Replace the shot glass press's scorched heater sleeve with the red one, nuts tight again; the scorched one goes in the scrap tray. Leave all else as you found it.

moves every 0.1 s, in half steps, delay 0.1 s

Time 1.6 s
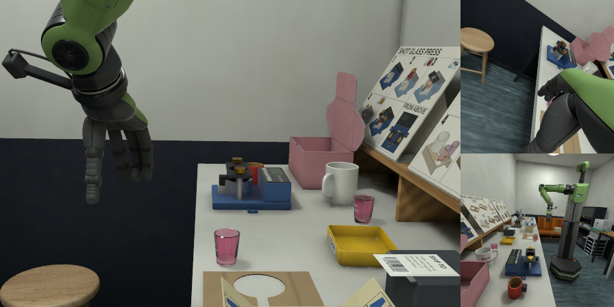C512 R470545416500600500517500599096t515488623i521606624m504606625r487607622e499445349

hold
E510507
E534523
E561542
E578553
E572549
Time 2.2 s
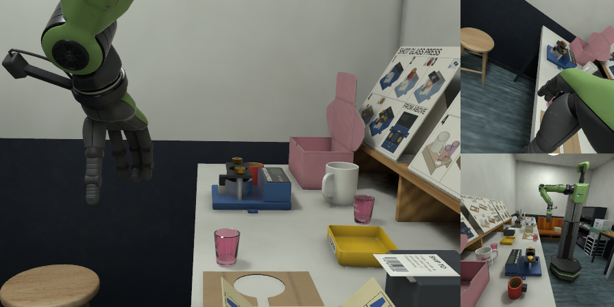C512 R470545416500600500517500599096t515488623i521606624m504606625r487607622e499445349

E548533
hold
hold
hold
hold
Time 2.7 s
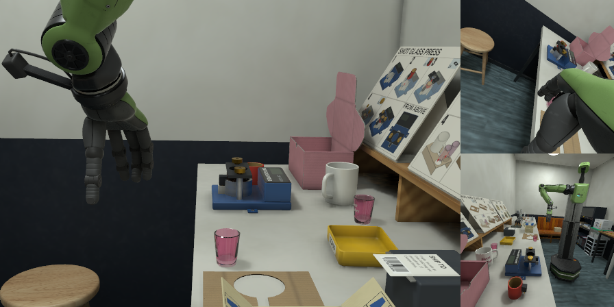C512 R470545416500600500517500599096t515488623i521606624m504606625r487607622e499445349

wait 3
Ri499500500m500491500r500498500
Ri497500500m500470494r500475500
Ri495500500m501447474r501445484
Ri495500500m502448453r502440459
Rm502468456r503460446
Rr502487462
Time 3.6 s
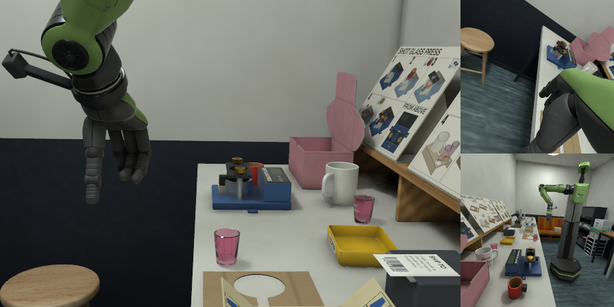C512 R470545416500600500517500599074t515488623i516605624m505548591r489546595e499445349

Rm501499492r501498482
Rm500500498r500500495
hold
R501498502t500504501i500491502
R507492510504504498500t500512502i500483502
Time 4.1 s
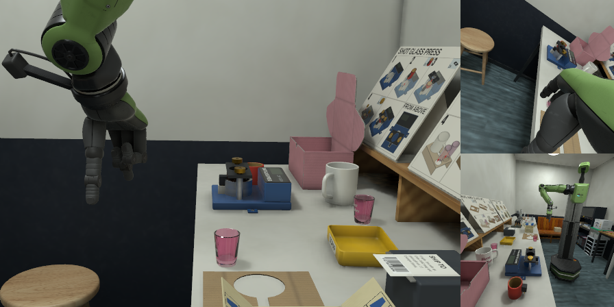C512 R470545416500600500517500599072t515488623i515605624m506544575r490541567e499445350

R515482520509510495500t500511501i500484501
R524472530514516493500t500513500i500489500
R534466536518520491500t500510500i500490500
R544464538521524489500t500512500i500488500
R549462538521526489500t500513500i500488500
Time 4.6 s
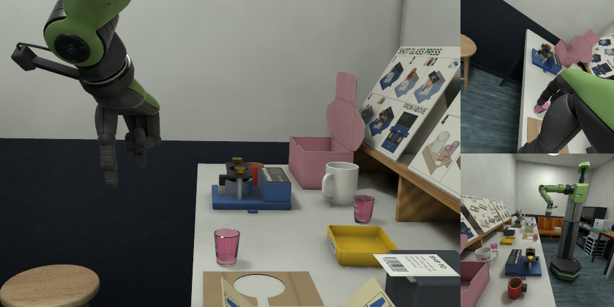C512 R477538423506599511529488595044t515505625i515584626m506544575r490541567e498450343

R551462534520528492500t500511500i500495500
R552462532520530492500t500499500
R555464528518530491500t500502500i500494499m500500499r500500499
R555466524516530492500i500498500m500500499
R555470519515532494500t500504500m500499500
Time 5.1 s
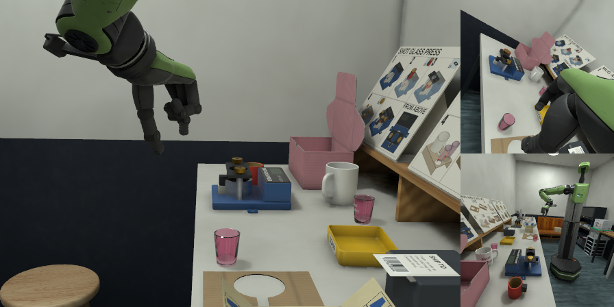C512 R492528432519595525551469580030t515514625i515573625m506544574r490541566e495461337

R556476516514534497500t500501500i500501500m500500501
R556480514513534498500t500506499i500494499m500500499
R554482513511534499500t500503500i499500500m500501500
R552486509509534500500t500505499i500496499
R550490506508534503500t499500500i500503500m500500501
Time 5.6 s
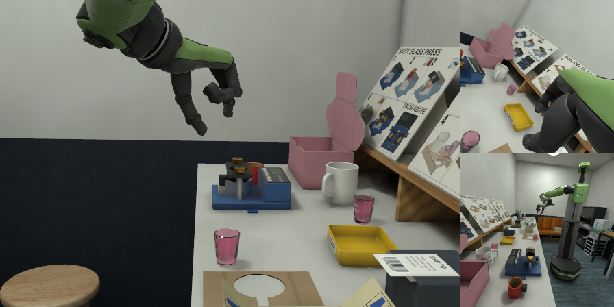C512 R505523435528592528570460559023t515520624i515571625m506544573r490541566e491474335

R547496503507534505500t500499500i500502500
R545502500504536507500
R539508498502534508500
R532512497501534511500
R527518495500532513500
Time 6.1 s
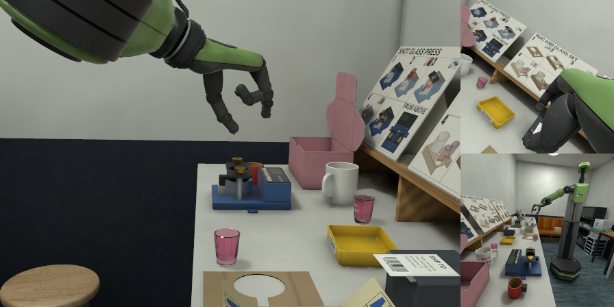C512 R518524436531593522588464529024t515519624i515574625m506544574r490541566e483492344

R521524496498532514500
R513530498496530518500
R505534502494528519500
R497536504492528520500
R489538505491526522500
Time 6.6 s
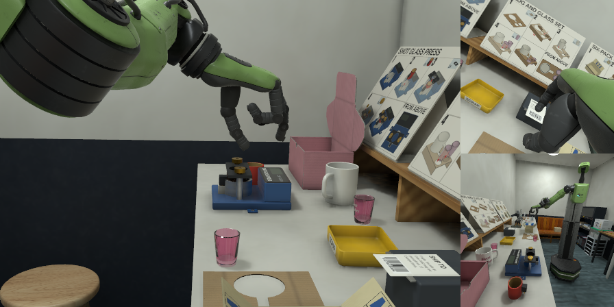C512 R521533435520597511598479503024t515519624i515574625m506544574r490541566e476501357

R481538507491522522500
R477536507491520522500
R477530507491516518500
R481522507492510515500
R488510504
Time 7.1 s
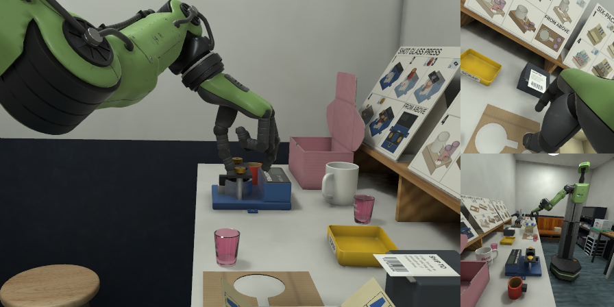C512 R515542437502600501599498486024t515519624i515574625m506544574r490541566e470506369

R496502502499502503500
hold
hold
B500500501
B500500510
